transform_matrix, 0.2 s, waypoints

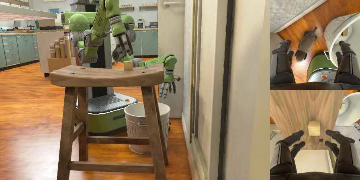R 651 -221 680, 22 20 -96, -71 70 -2, 60, tips 18 -38 147, 18 38 146, -18 38 146, -18 -38 146. L 431 292 331, -7 -2 -100, 28 -96 0, 126, tips 18 74 147, 18 -74 147, -18 -74 147, -18 74 147. Camera 1576 -891 778, -77 59 -24, 62 79 -4
right matrix: -0.668 -0.711 0.220 0.651 -0.683 0.703 0.198 -0.221 -0.295 -0.018 -0.955 0.680; gripper: 0.060; thumb: 0.018 -0.038 0.147; index: 0.018 0.038 0.146; middle: -0.018 0.038 0.146; ring: -0.018 -0.038 0.146
left matrix: 0.958 0.277 -0.071 0.431 0.276 -0.961 -0.022 0.292 -0.074 0.001 -0.997 0.331; gripper: 0.126; thumb: 0.018 0.074 0.147; index: 0.018 -0.074 0.147; middle: -0.018 -0.074 0.147; ring: -0.018 0.074 0.147

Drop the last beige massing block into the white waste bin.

right matrix: -0.674 -0.708 0.209 0.654 -0.684 0.706 0.184 -0.220 -0.278 -0.019 -0.960 0.667; index: 0.018 0.037 0.147; middle: -0.018 0.038 0.147; ring: -0.018 -0.038 0.147
left matrix: 0.958 0.276 -0.071 0.431 0.276 -0.961 -0.022 0.293 -0.074 0.001 -0.997 0.331
